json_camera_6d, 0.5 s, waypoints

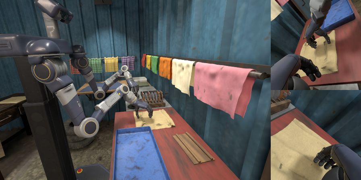R 59 177 888, 14 95 29, 98 -17 6, 63, tips 15 8 124, 21 85 125, 4 86 125, -13 85 122, -28 87 109. L -22 47 1066, 9 97 22, -51 -14 85, 30, tips 15 -24 124, 24 -69 125, 6 -70 125, -10 -40 66, -22 -39 60. Base. Camera 1290, -5 -96 -29
{"right": {"position": [0.059, 0.177, 0.888], "rotation": [-0.104, -0.279, 0.955, 0.984, -0.165, 0.059], "gripper": 0.063, "thumb": [0.015, 0.008, 0.124], "index": [0.021, 0.085, 0.125], "middle": [0.004, 0.086, 0.125], "ring": [-0.013, 0.085, 0.122], "little": [-0.028, 0.087, 0.109]}, "left": {"position": [-0.022, 0.047, 1.066], "rotation": [-0.852, 0.192, -0.487, -0.515, -0.139, 0.846], "gripper": 0.030, "thumb": [0.015, -0.024, 0.124], "index": [0.024, -0.069, 0.125], "middle": [0.006, -0.070, 0.125], "ring": [-0.010, -0.040, 0.066], "little": [-0.022, -0.039, 0.060]}, "base": [0.000, 0.000, 0.000]}

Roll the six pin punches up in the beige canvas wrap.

{"right": {"position": [0.034, 0.181, 0.887], "rotation": [-0.104, -0.281, 0.954, 0.990, -0.119, 0.072], "gripper": 0.057, "thumb": [0.015, 0.009, 0.124], "index": [0.021, 0.084, 0.125], "middle": [0.004, 0.084, 0.125], "ring": [-0.012, 0.085, 0.122], "little": [-0.028, 0.086, 0.109]}, "left": {"position": [-0.022, 0.047, 1.066], "rotation": [-0.852, 0.192, -0.487, -0.515, -0.139, 0.846], "gripper": 0.030, "thumb": [0.015, -0.024, 0.124], "index": [0.024, -0.069, 0.125], "middle": [0.006, -0.069, 0.125], "ring": [-0.010, -0.041, 0.066], "little": [-0.021, -0.039, 0.059]}, "base": [0.000, 0.000, 0.000]}
